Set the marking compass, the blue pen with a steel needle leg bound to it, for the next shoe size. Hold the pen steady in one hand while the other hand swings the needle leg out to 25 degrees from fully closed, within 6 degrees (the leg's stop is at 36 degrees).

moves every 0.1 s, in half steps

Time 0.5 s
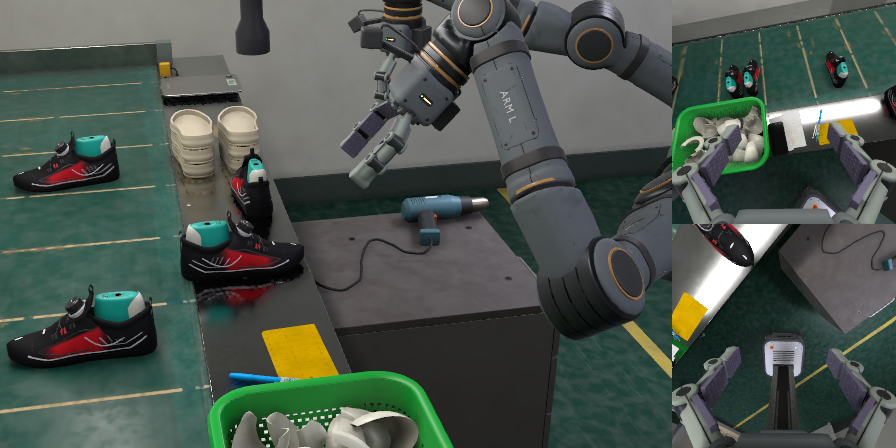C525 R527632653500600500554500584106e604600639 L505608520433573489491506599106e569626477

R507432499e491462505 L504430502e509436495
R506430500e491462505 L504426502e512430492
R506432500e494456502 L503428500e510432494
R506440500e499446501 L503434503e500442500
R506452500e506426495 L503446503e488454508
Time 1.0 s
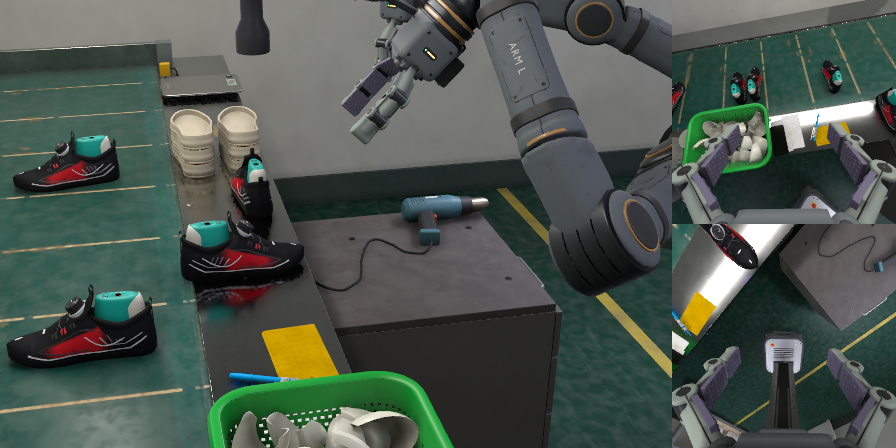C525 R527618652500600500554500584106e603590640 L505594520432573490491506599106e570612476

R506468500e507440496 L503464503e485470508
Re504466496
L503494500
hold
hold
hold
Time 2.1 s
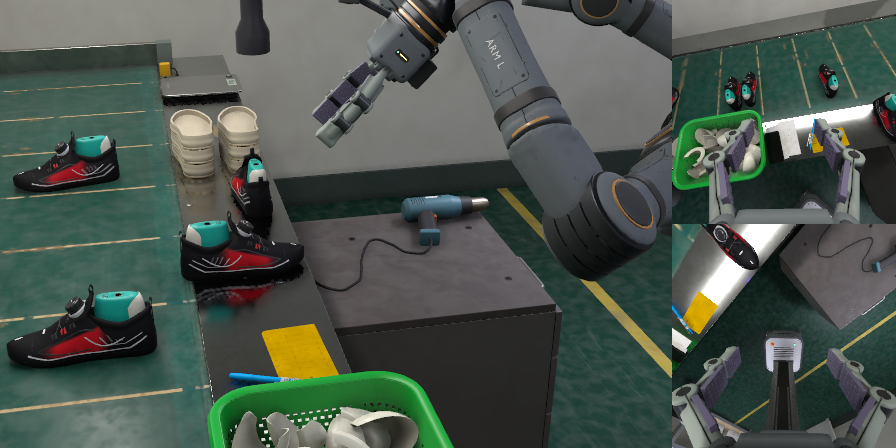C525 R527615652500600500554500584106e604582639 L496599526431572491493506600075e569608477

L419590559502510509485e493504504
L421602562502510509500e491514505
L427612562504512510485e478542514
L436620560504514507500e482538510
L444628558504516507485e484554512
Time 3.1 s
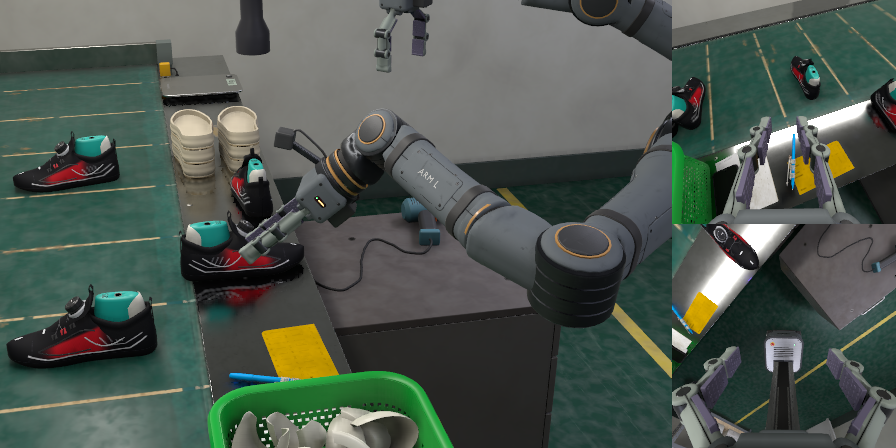C525 R527615653500600500554500584106e604582639 L473650548425565507511502599034e565624480

L512648532505518503500
L524648524505516503500
L533646519505514503500
L535638512503510503500
L534624505502506506500
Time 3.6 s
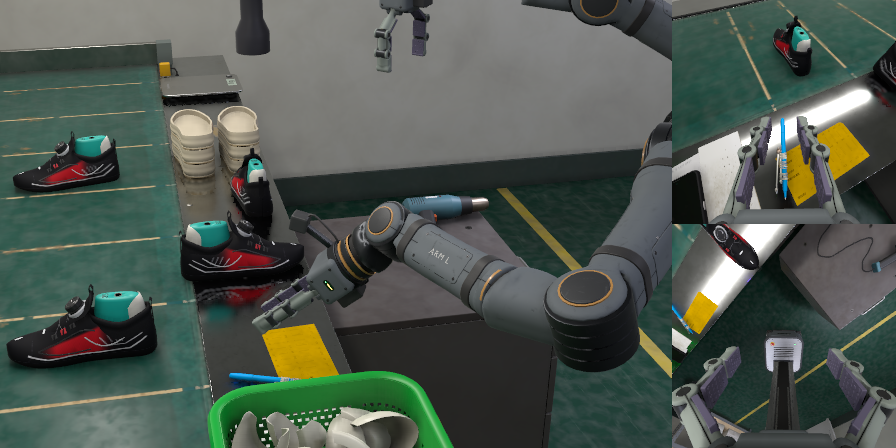C525 R527615652500600500554500584106e604582639 L478680552424563516520499598034e571637479

L520604498501500507500
L507584493501496507500
L496560496500494506500
L493540498
hold
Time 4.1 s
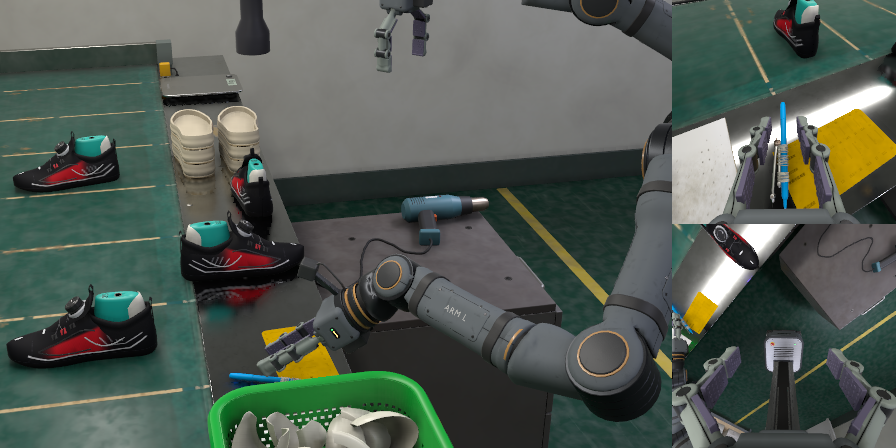C525 R527615653500600500554500584106e604582639 L478695551421560515518500598034e580658485

hold
L501500499
hold
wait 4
L506494500
L506492500
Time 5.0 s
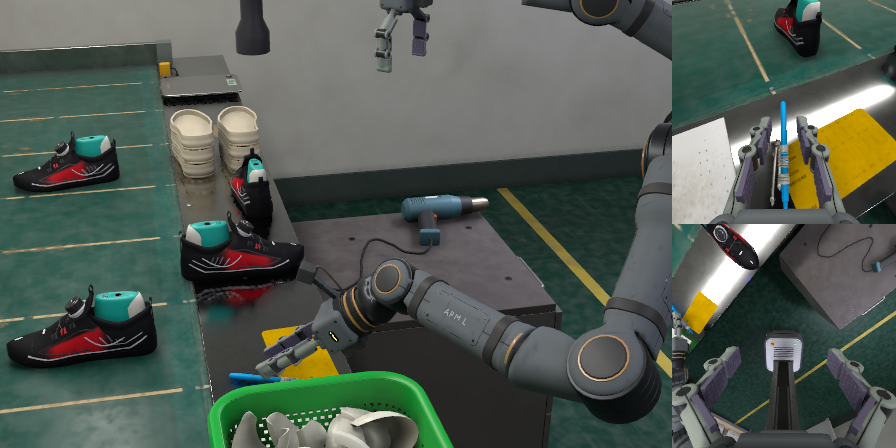C525 R527615652500600500554500584106e604582639 L477696551421560514518500598034e581660486

hold
hold
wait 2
L500500500
L499504501
L497508500
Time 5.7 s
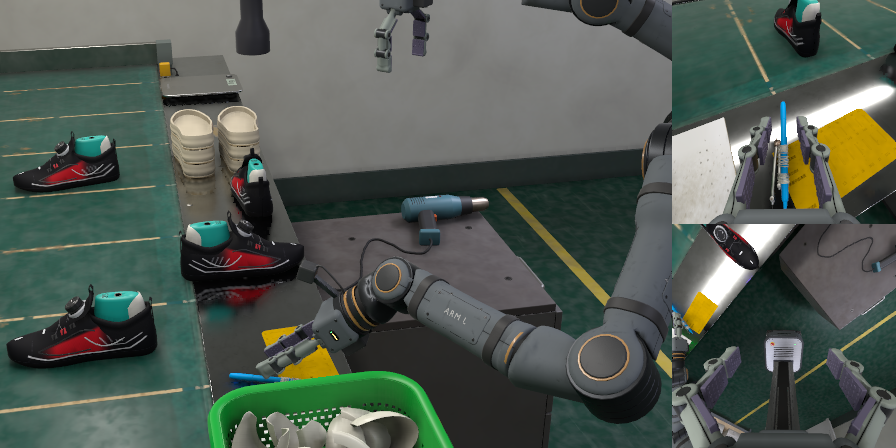C525 R527615652500600500554500584106e604582639 L477696551421560514518500598034e581660487

L496508501
L496508501
L496508501
L496508501
L497510500501498499500
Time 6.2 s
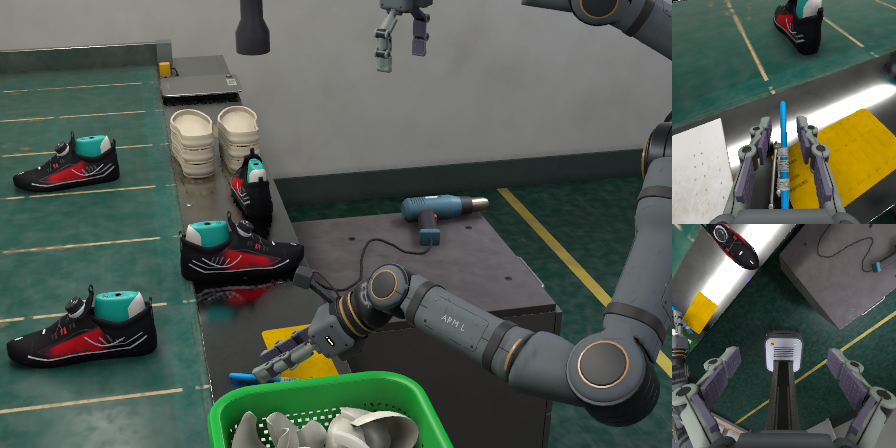C525 R527615652500600500554500584106e604582639 L476698552421560514518500598034e582663489

L497510500
L499510499
L500510500
L500510500
L500508500
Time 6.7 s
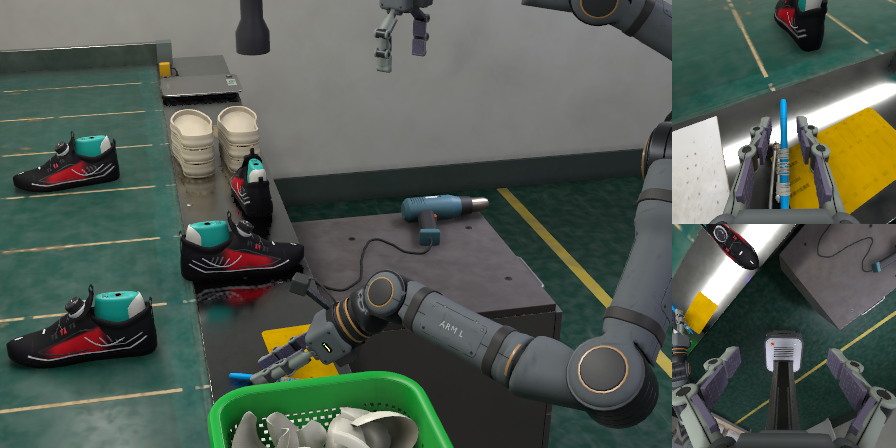C525 R527615652500600500554500584106e604582639 L475701552422560514517499599034e582665491

L501506499
L503504500
L503506500
L503498500
hold
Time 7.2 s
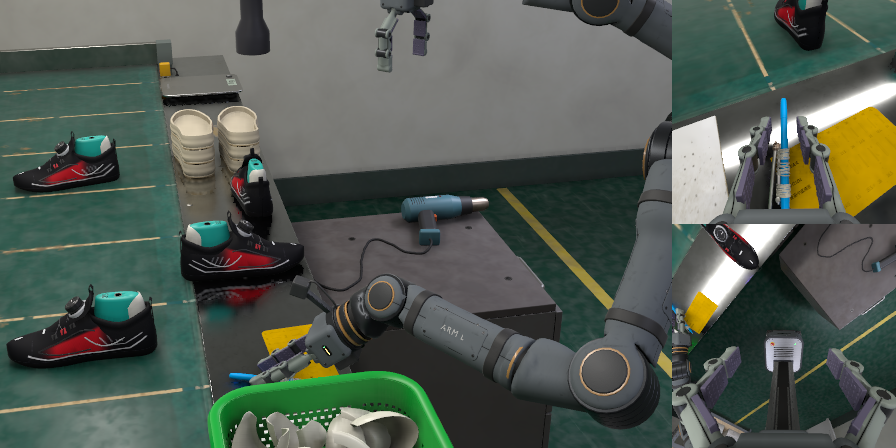C525 R527615652500600500554500584106e604582639 L475702552421560514517500599034e583666492

hold
hold
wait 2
L503498500500500500490
L503498500500500500466
hold
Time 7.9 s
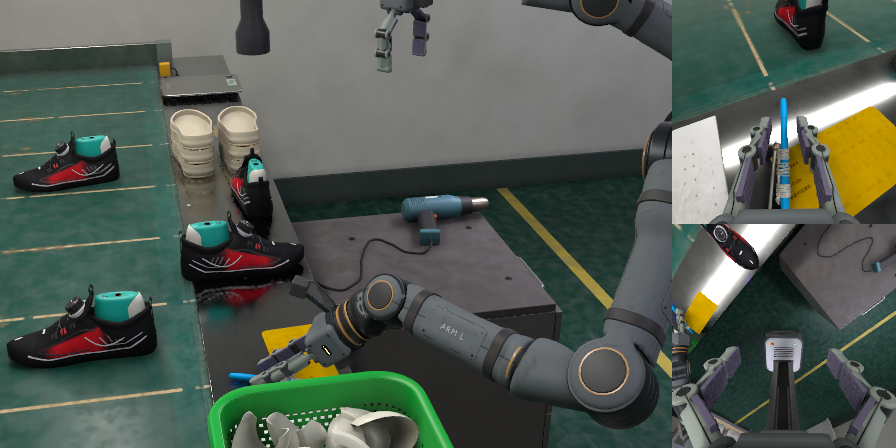C525 R527615652500600500554500584106e604582639 L475702552421560514517500599033e583666492

hold
hold
hold
hold
hold
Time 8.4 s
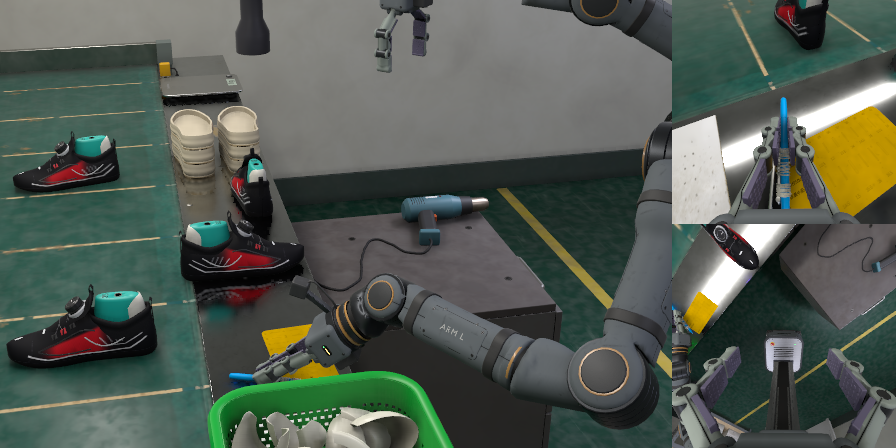C525 R527615652500600500554500584106e604582639 L475702552421560514517500599008e583666492

R500500503498498504489 L504484510503502500500
R491504505495494507479 L506470522506502500500
R481506509492490512500 L511454546515504502500
R475510511488486516469 L517446570525506501500
R471510515486484520500e486550529 L522440603541508501500
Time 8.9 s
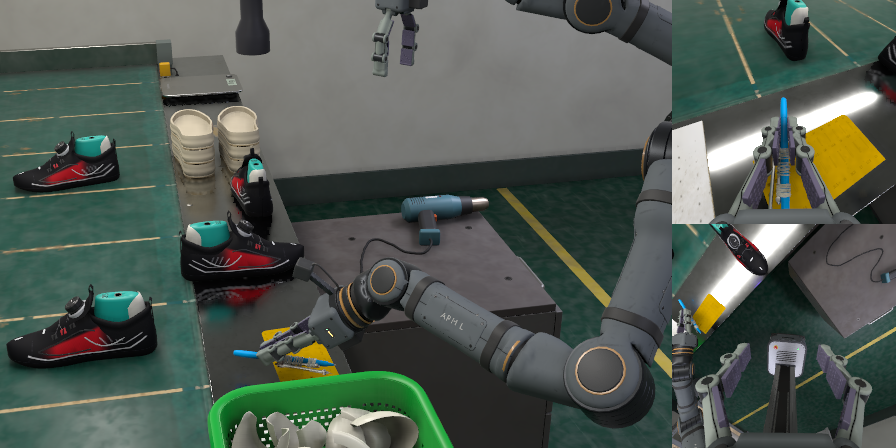C525 R523617654494600495548507587079e602586641 L477695560422558521519490598008e582666492

R468510518487484525478e481558530 L524432626554508497500
R468512521489484526500e483568532 L523424643565506495500
R470514524489484526485 L520416648574504493500
R474514525491482526500 L514412651582500486500
R477512526491482526484 L508410651586498480500
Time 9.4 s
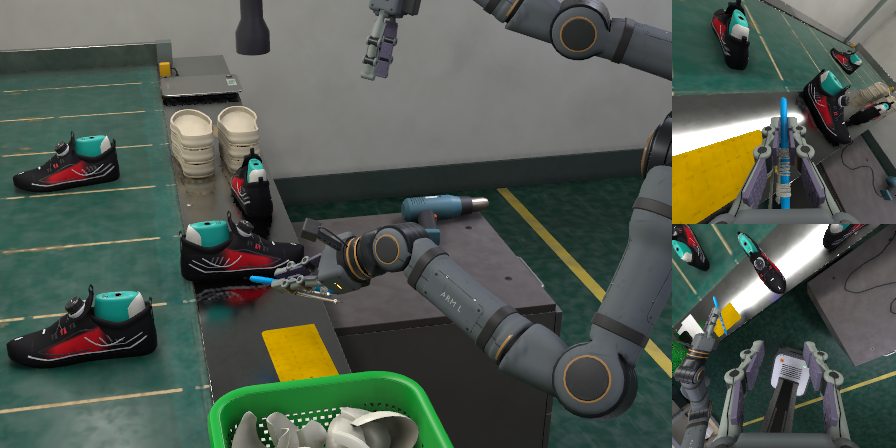C525 R515619658477596486535522591052e600598647 L480680589425545549519445581008e582676507

R481514527493484528500 L503412650590496471500
R486514529496484528484 L498416649589496461500
R490516531497484530500 L497424650586498453500
R494514532498484528484 L498432651581500444500
R498516531501486528500 L505442653573502435500
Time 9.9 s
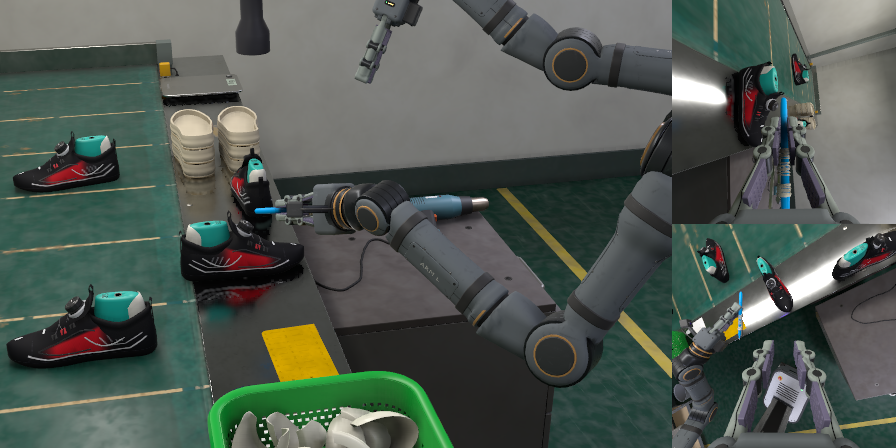C525 R512622665461590479519530594023e599613652 L479665619436531570493406535008e578681535

R504516531503486527500 L511452656565504429500
R509516532505486527500 L522462657556508421500
R514516531505486527500 L530470658549512416500
R517516528508486527500 L542476653539514412500
R520516528510486526500 L554484648530516407500
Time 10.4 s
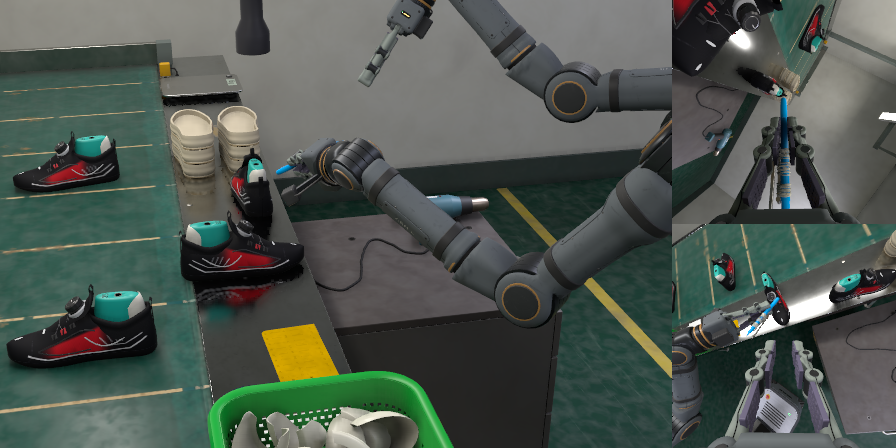C525 R514626671446581479503528596022e602629656 L484658651459533585441419503008e572673560

R524516524513486526500 L566490637518516403500
R530518524516486524500 L576496625509516401500
R534518523518486524500 L586504606497516404500
R537518521520488522500 L591510587489516403500
R540518518524488521500 L594514564479514404500
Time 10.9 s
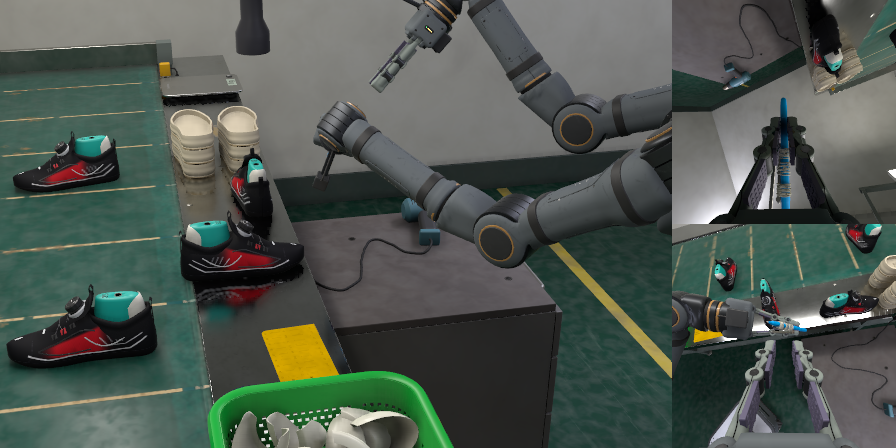C525 R520630676434573482490515598022e607643657 L500659675497547588404474510008e565657577

R540520515526488520500 L592516544470512406500
R529524514526490514500 L588518521465508413500
R516526512524492508500 L579518502462506424500
R500524508518496502500 L564516488464504436500
R490520501 L551514482468502449500
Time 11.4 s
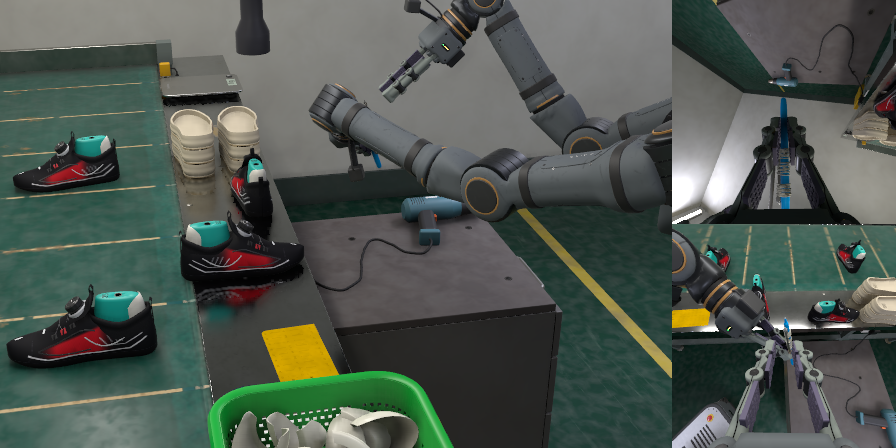C525 R523635679429570490484498599022e612653655 L515662679531559575406532514008e560642584

R487516498 L538510480474502462500
R492510497 L528506480482500473500
L518502487488500484500
L510500491
hold
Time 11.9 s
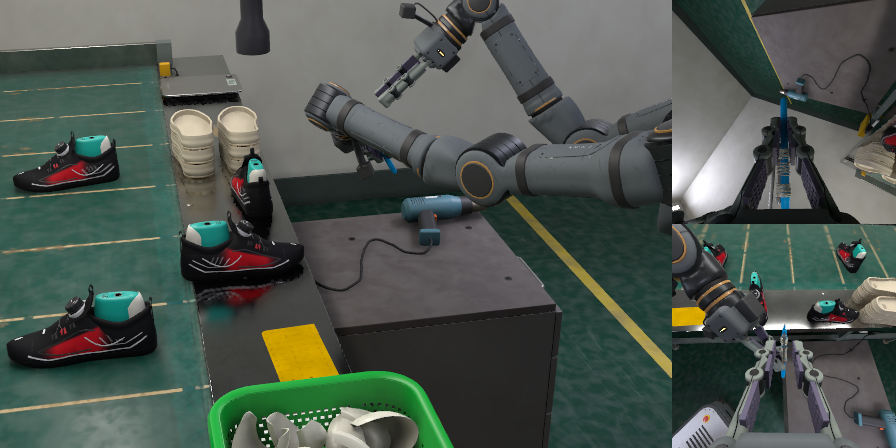C525 R522637679429570491484497599022e612654654 L519664677540561568412547510008e559636585

hold
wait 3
R503496497 L505498493
hold
hold
hold
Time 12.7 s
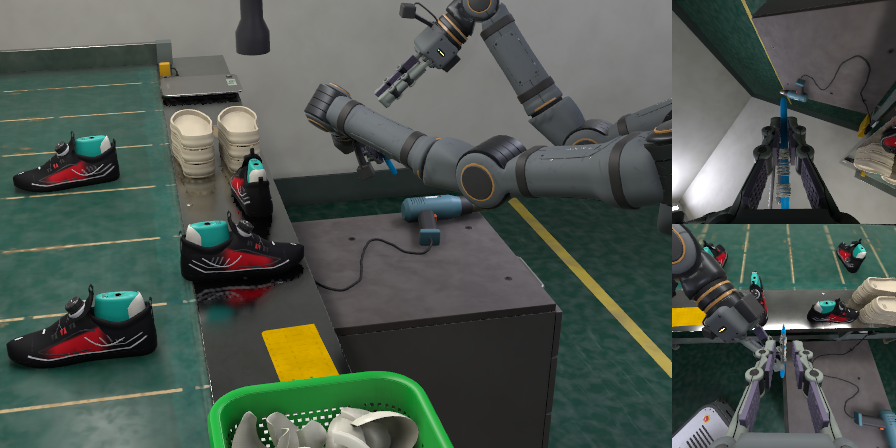C525 R522637679429570491484497599022e612654654 L519664676540561568412547509008e559637584

hold
R495504497
R489510497
R482518495
R480520496
R480520496
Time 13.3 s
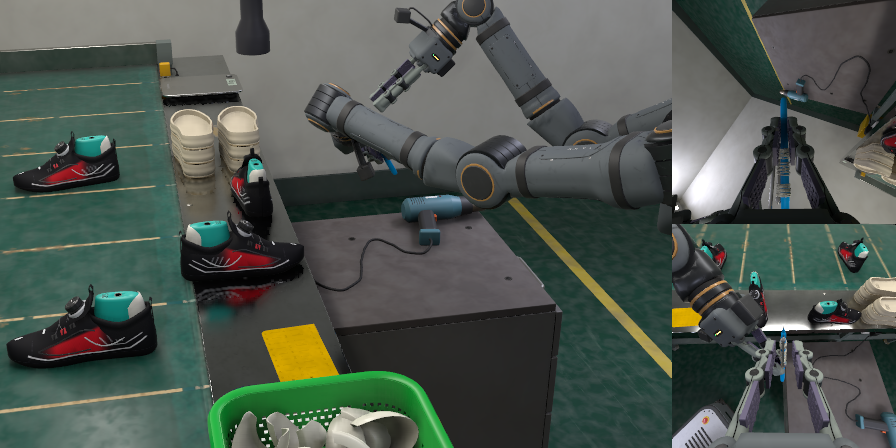C525 R519639678429570491484497599022e611654653 L519664676540561568412547509008e559637584

R483516496500500500500
R487512498
R490506498
R496504498
hold
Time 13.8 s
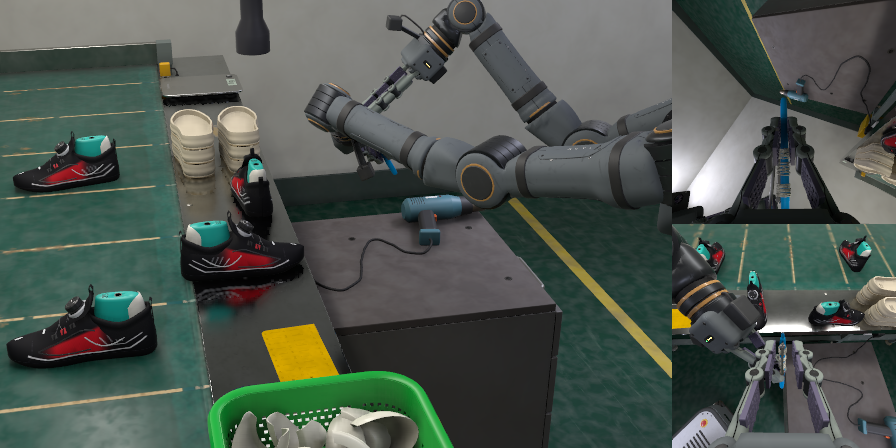C525 R516642678429570491484497599022e611654652 L519664676540561568412547509008e559637584

hold
R503498497500500500478
hold
hold
hold
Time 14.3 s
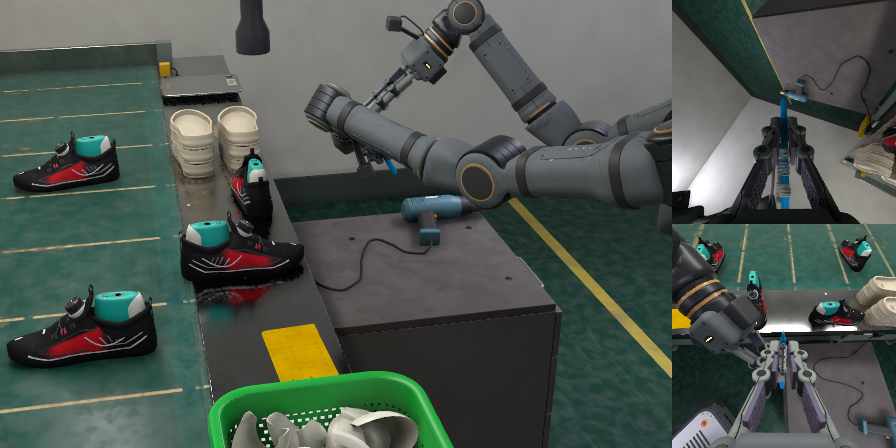C525 R516642678430570490484497599006e611654652 L519664676540561568413548509008e559637584

hold
hold
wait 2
R506496500500500506500
R508496500499500511500
R511496501498500515500
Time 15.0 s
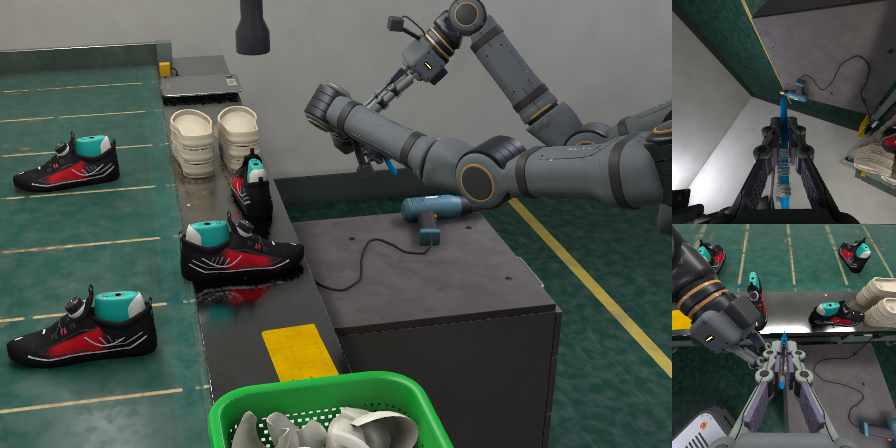C525 R516642678428568490484497599005e612655652 L519664676540561568412547509008e559637585

R514494501496498520500
R517494501496498522500
R517496501496498525500
R517496501497500527500
R517496501497500527500
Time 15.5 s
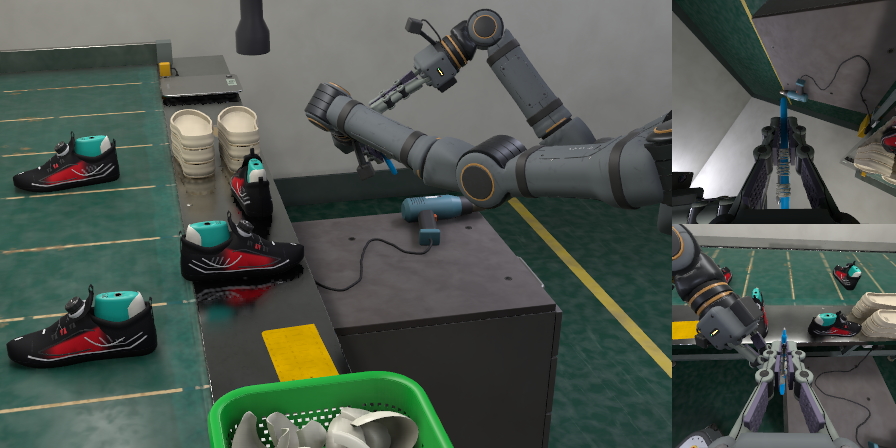C525 R519642679418556488483498599005e619663653 L519664676540561568412547509008e559637585

R517496501497500527500
R517498501497500524500
R515498502497500521500
R514498501499500517500
R510498499499500511500
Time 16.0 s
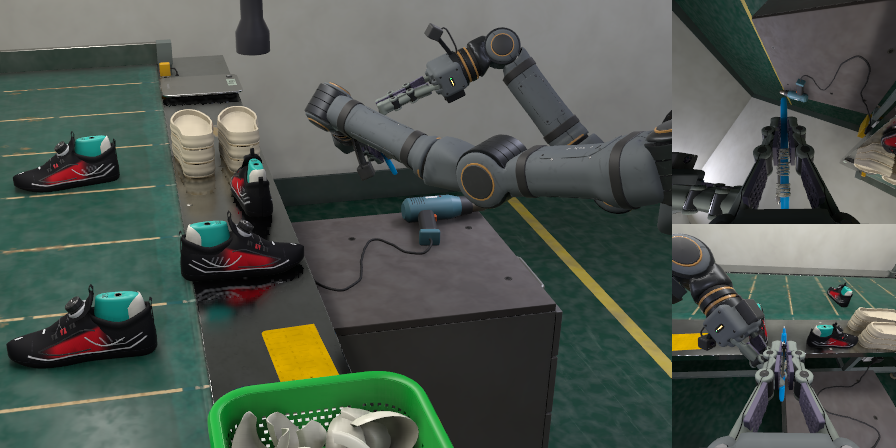C525 R522642679410541486484497599005e627670653 L520664676540561568412547509008e559637585

hold
hold
R501496499
hold
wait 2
R503496500500500500516
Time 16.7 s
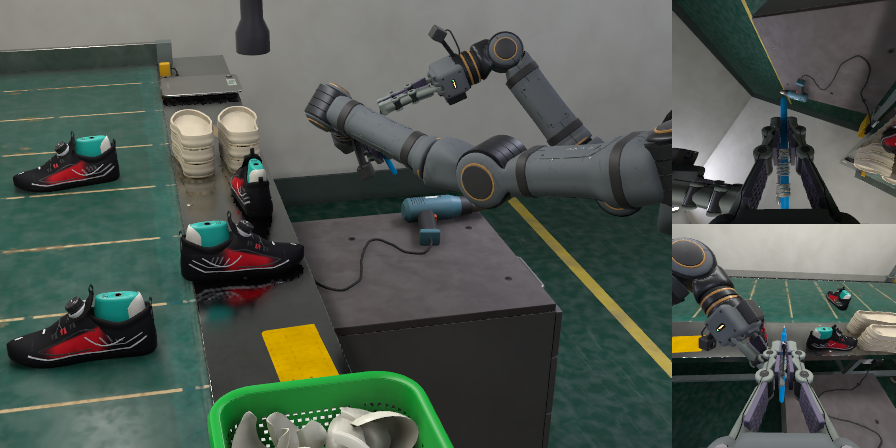C525 R522642679409539486484497599005e628671653 L519664676540561568412547509008e559637585

hold
hold
hold
R503498497
R509496498
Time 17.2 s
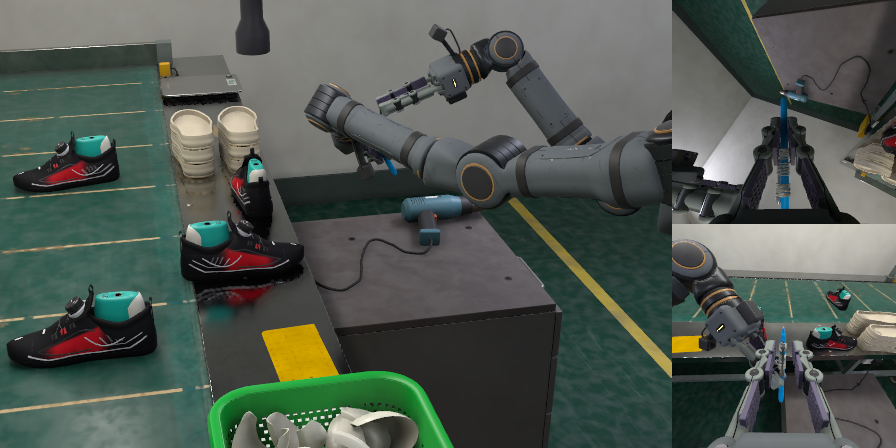C525 R523642679409539486484497599022e628671653 L519664676540561568413548509008e559637584

R518492500 L503498497501500501500
R528488502 L497498500505502509500
R538482504 L488498505507502517500
R548480506 L480496510514504531500
R553476506 L472490514517506544500
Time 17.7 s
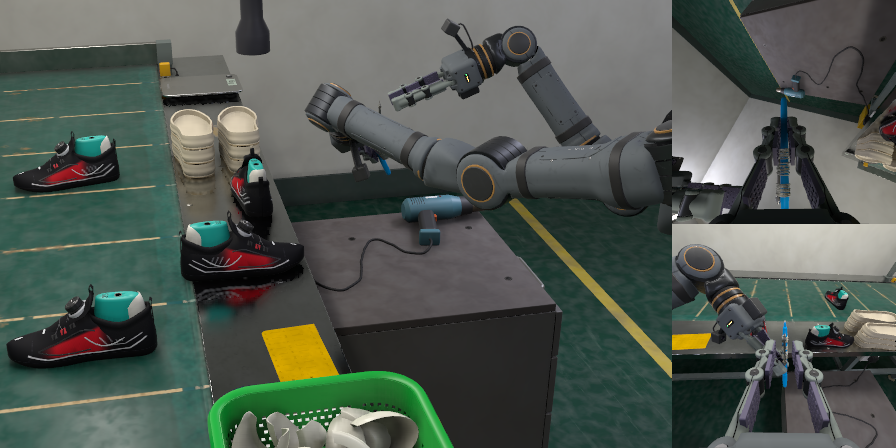C525 R529639680409539487484497599022e631672656 L517664677535562571408537513008e559637584

R552476507 L464486511523506559500
R548478506 L454480506525506574500
R541482504 L445478493526506584500
R531486502 L438474478524506591500
R520490501 L430476455518502596500
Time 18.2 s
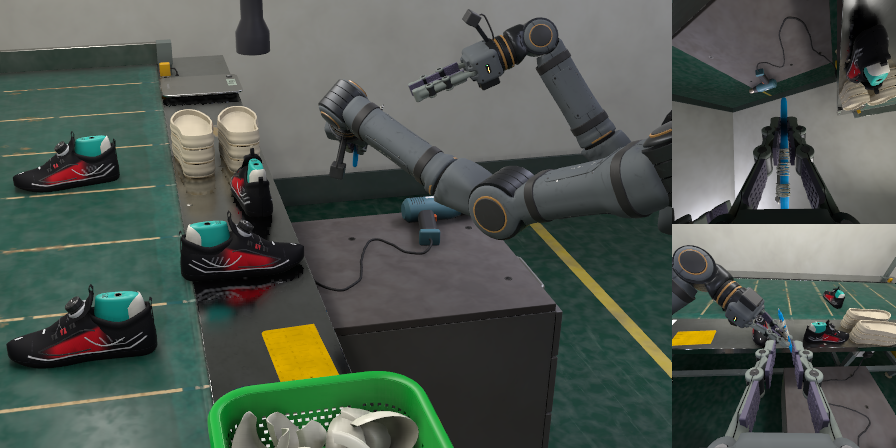C525 R538635682409539487484497599022e638673662 L506660677505559580404481520008e564648583

R510494499 L426478435513500598500
L426482411504496598500
L429486390496494597500
L434494369483492595500
L439502353473492593500
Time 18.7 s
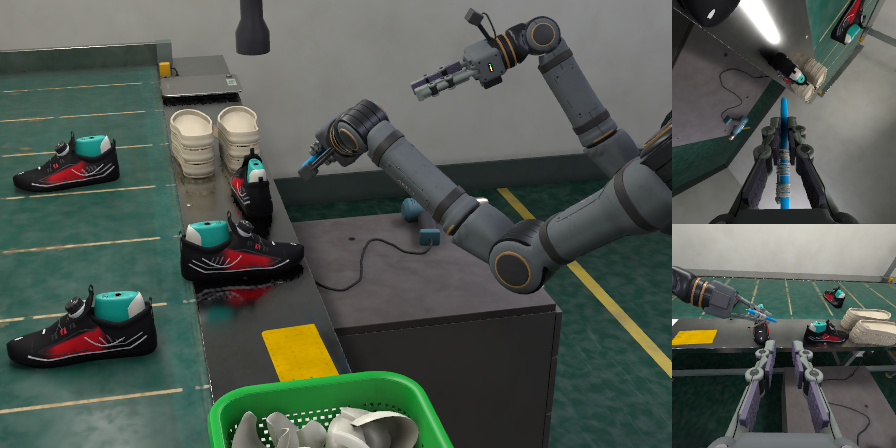C525 R539635682409539486484497599022e639673663 L491658657464549580438424519008e571666573

L448512343464492589500
L459520336457492584500
L469528332449494578500
L477534333441496572500
L486542333434498564500
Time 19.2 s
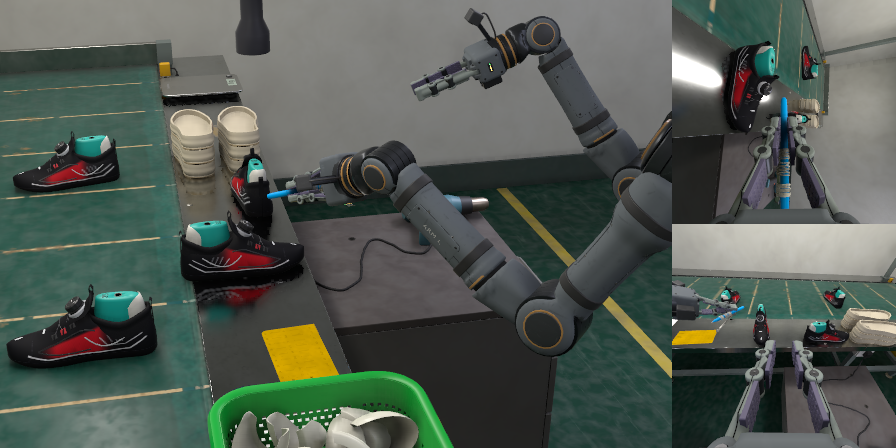C525 R539635682409539486484497599022e639673663 L483663624435543562486412546008e578679552

L491550337429500558500
L495560338422504551500
L497568340417506542500
L495576341416508532500
L492580344416508523500
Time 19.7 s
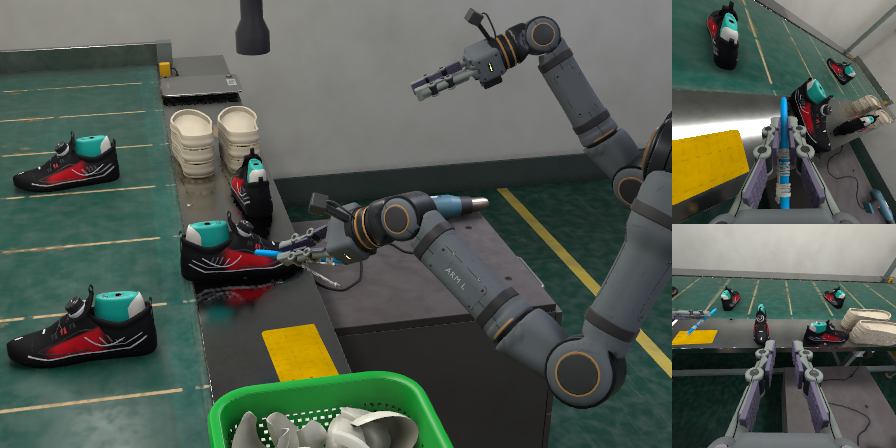C525 R539635681409539486484497599022e639673663 L482676591422547541514449585008e583682522

L486584346420508515500
L483584349423506510500
L479578356433502503500
L478570367441498499500
L481560386455496497500
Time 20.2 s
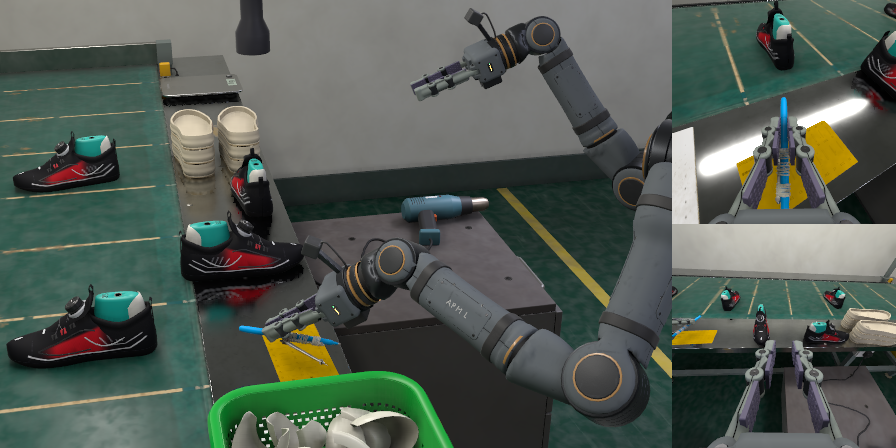C525 R538635681409539486484497599022e639673663 L477692562420557518519496598008e583671499

L485552408465496497500
L489542437479496497500
L494534460487496498500
L498524480493498498500
L500518492
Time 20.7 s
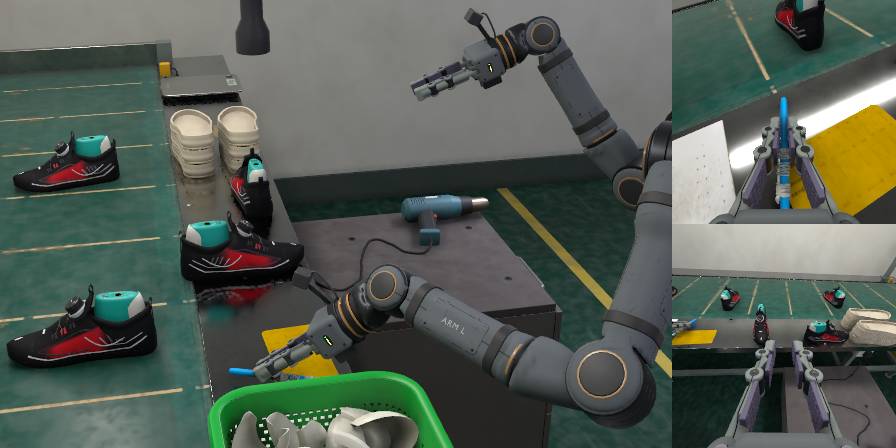C525 R538635681409539486484497599022e639673663 L475700552420560508517509598008e583668494

L503512497
hold
L503502500
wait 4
R501498501
R503498503
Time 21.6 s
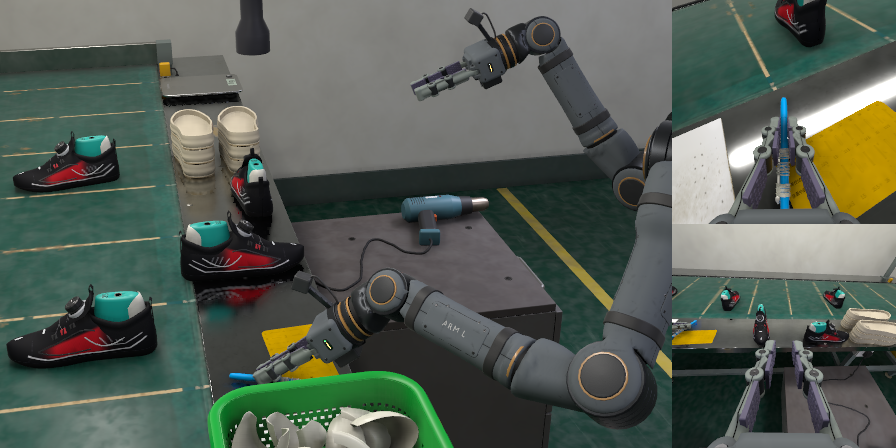C525 R538635681409539486484497599022e639673663 L475702551421560508517510598008e583669495

hold
hold
hold
L501500499501500501516
hold
hold
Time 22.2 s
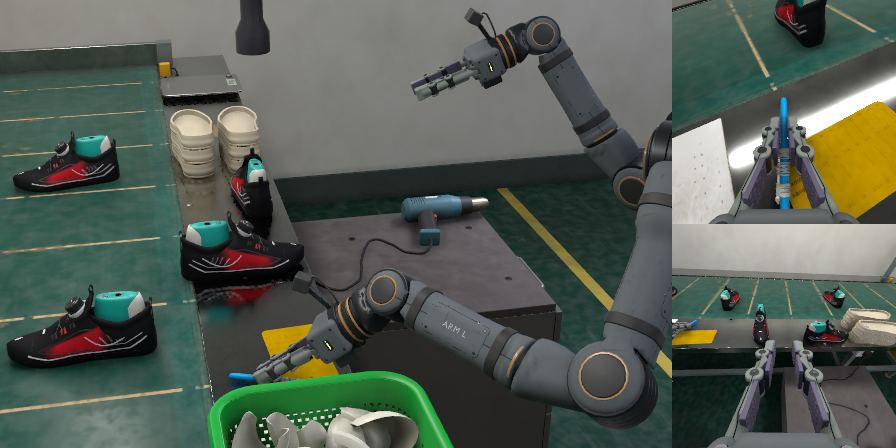C525 R539635682409539486484497599022e639673664 L475702551420560508517509598009e584669495

L503500500500500500500
R501500501 L501500501
hold
L503498500
L503490500
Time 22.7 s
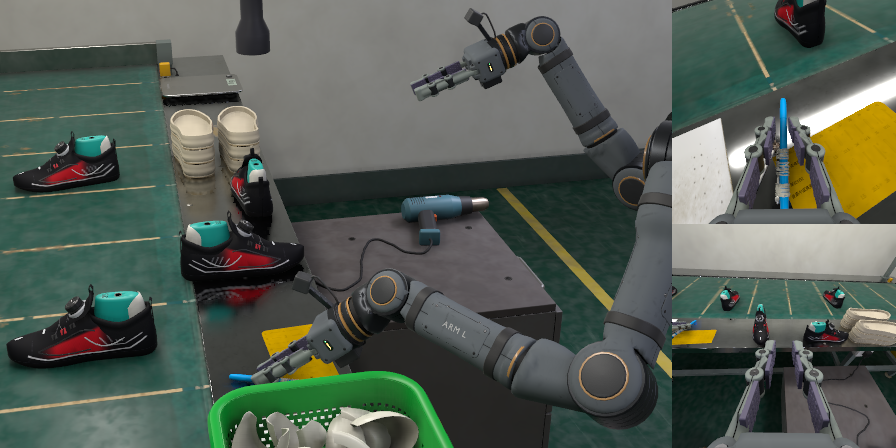C525 R538635682409539486484497599022e639673664 L475702552420560508517509598023e584669495

L503480500500500500505
L504460499
L507442499500500500510
L511422498
L514410498500500500506
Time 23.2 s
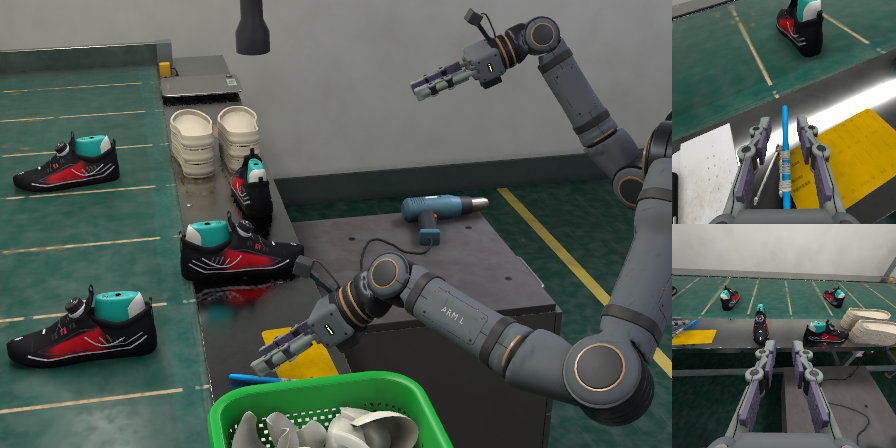C525 R538635682409539486484497599022e639673664 L476694551420560508517509598034e581664491

L520408498
L520414498
L520428498
L517442498
L514464498
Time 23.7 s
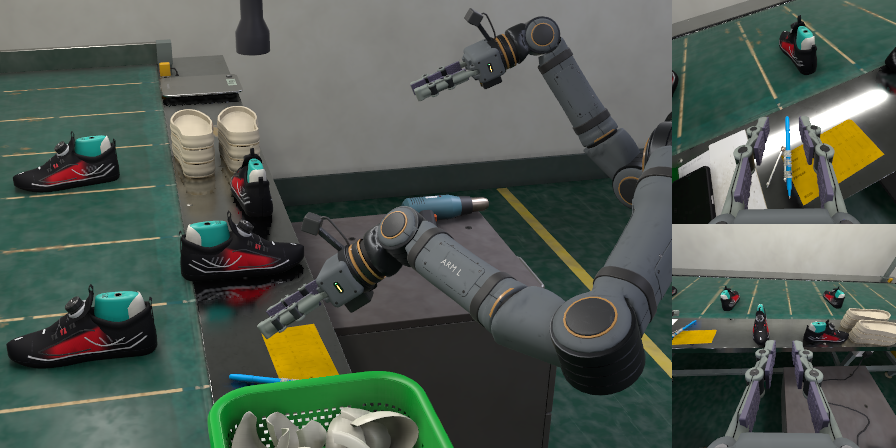C525 R538635682409539486484497599022e639673664 L479678551420560509517509598040e573644481

hold
hold
L504494499
hold
hold
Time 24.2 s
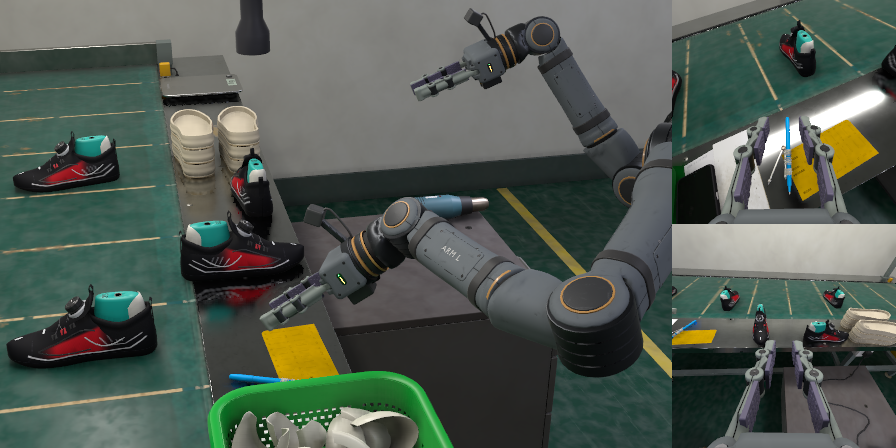C525 R538635682409539486484497599022e639673664 L480676551421560509517509598040e572639479

hold
hold
hold
L503496500
hold
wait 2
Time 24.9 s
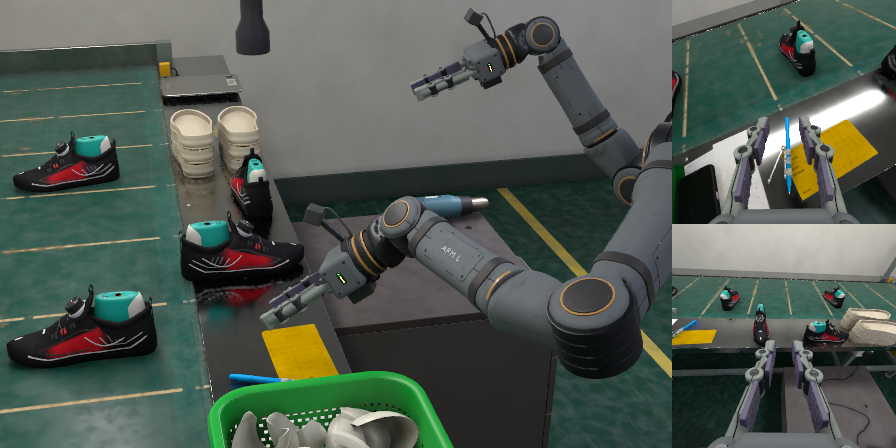C525 R538635682409539486484497599022e639673664 L480676551421560508517509598040e572640480

hold
hold
hold
hold
hold
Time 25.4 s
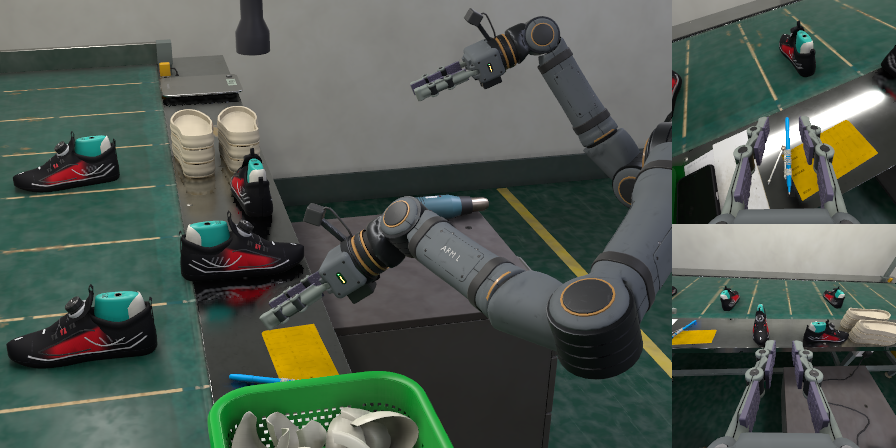C525 R538635682409539486484497599022e639673664 L480676551421560508517509598040e572640480

hold
hold
hold
hold
hold
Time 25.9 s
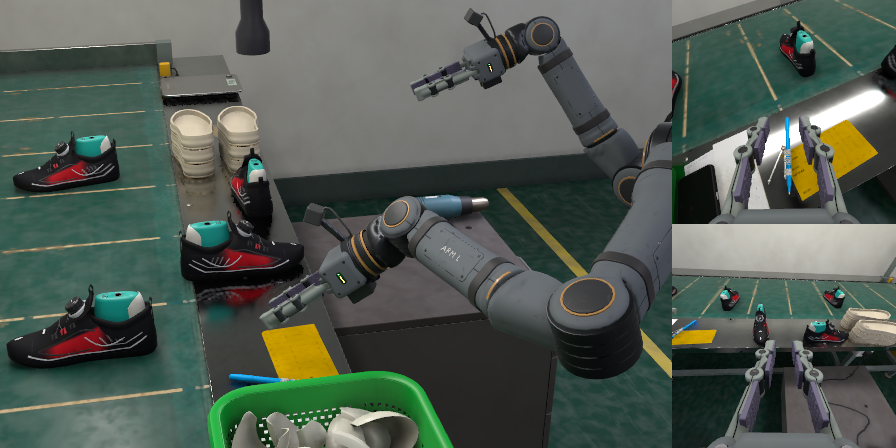C525 R538635682409539486484497599022e639673664 L480676551421560509517509598040e572640480

done
